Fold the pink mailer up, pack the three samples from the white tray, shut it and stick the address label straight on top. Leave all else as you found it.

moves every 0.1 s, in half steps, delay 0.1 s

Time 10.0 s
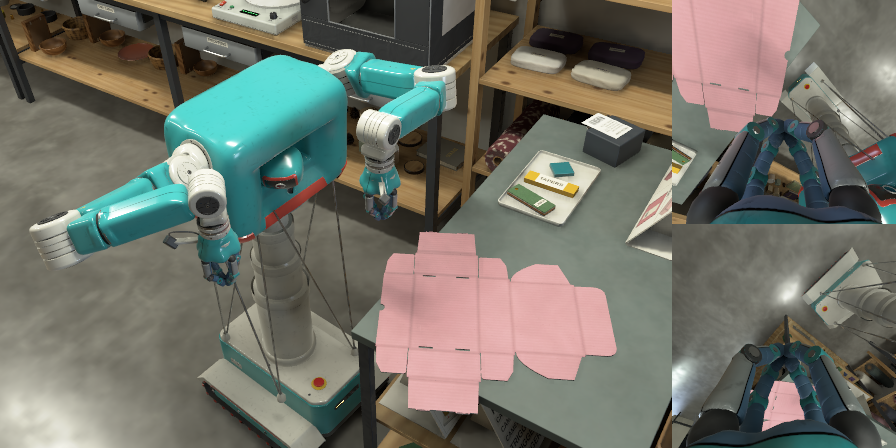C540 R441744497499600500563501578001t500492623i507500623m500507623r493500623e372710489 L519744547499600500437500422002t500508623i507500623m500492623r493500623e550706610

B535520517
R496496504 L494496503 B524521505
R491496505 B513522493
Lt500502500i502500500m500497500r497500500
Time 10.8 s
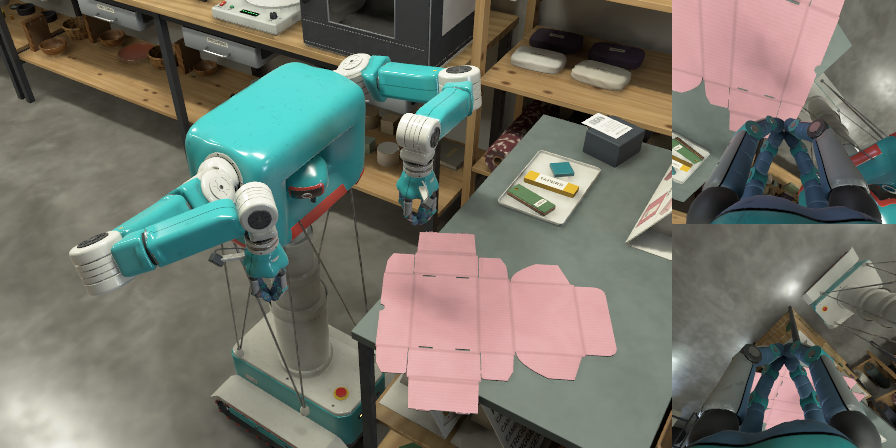C540 R456744489499600500559501581001t500492623i507500623m500507623r493500623e387710479 L531744543500600500441500419004t500508623i508500624m500491624r492500624e560705607

Li498500499m500502499
Lt500499499i500500499m500500499r500500499
Rt500503498m500495497 Lt500497497i496500496m500504496r505500496
R500498500
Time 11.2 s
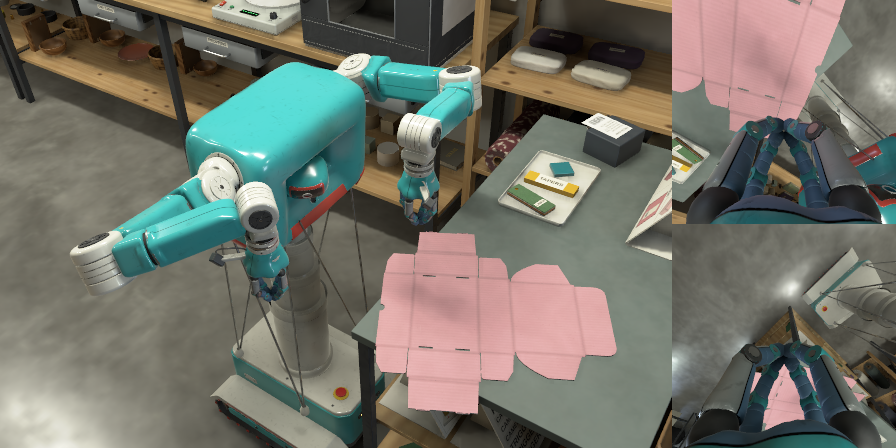C540 R456744489499600500559501581001t500492623i507500623m500507623r493500623e387710479 L532744543499600500441500419003t500508624i508500624m500491624r492500624e560706607

hold
Lm500504498r504500498 B500500499
L496498501499500501500
Rt500501500i501500500m500500501r499500500 L493500498497502506500
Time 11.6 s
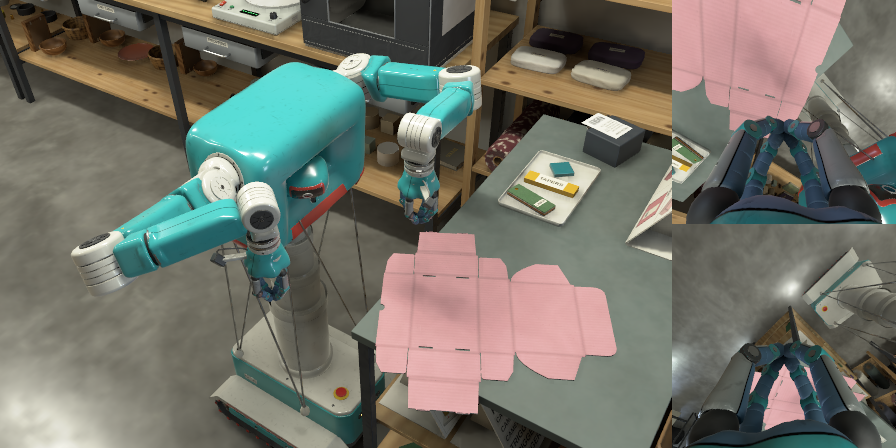C540 R456744489499600500559501581002t500492623i507500623m500508623r493500623e388710478 L532744543499600500441500419002t500507622i508500622m500492622r493500622e560706607

R499498501m500500501 L483500497497504511500e503502503
Rt500502500m500499500 L475500497495506515500e504502504
Ri499500500r501500500 L469502494492506521500e507502507
Rt500503500 L463502493491506525500e508502509
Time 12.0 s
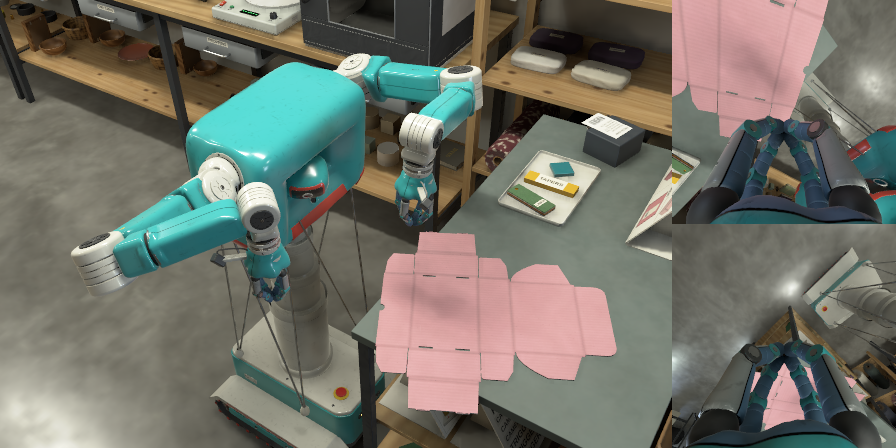C540 R456744489499600500559501581003t500492624i509500623m500509624r491500624e388710478 L526745542487599496439489422002t500507622i508500622m500492622r493500622e561706609

Rt500503499 L458498493489508529500e511508512
Rt500502497i499500497m500497497r501500497 L452492493486508535500e514508514
R499496501t500503497i497500496m500495496r503500496 L446488493485506539500e514506514
L444482490483502541500e514510514
